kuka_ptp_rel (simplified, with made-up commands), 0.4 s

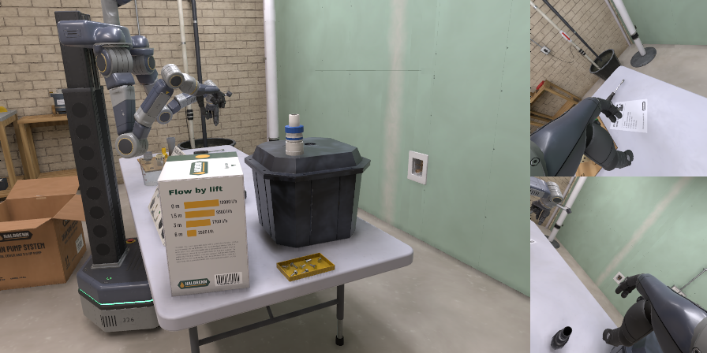R joints 43 14 -26 128 55 -91 -32, 420 -139 935, 30 29 -91, 66 63 42, 67, tips 15 6 125, 24 88 125, 7 87 125, -10 40 66, -21 39 59. L joints 73 36 -45 83 -8 -92 61, 384 597 781, 0 -1 -100, 4 -100 1, 60, tips 15 -9 124, 24 -85 125, 6 -85 125, -10 -40 66, -21 -39 59. Torso joints 510. Base. Camera 506 -1702 1107, 6 96 -28, 100 -8 -4

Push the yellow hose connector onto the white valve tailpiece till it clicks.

R: PTP_REL {A1 0.07, A2 0.05, A3 0.07, A4 -0.19, A5 0.13, A6 0.01, A7 -0.12}
R: GRIP(67.0)
L: PTP_REL {A1 -0.10, A2 0.01, A3 -0.04, A4 0.04, A5 -0.07, A6 -0.11, A7 0.09}
L: GRIP(60.5)
SET_base({forward -51.3, left 98.3, turn_left 8.68})
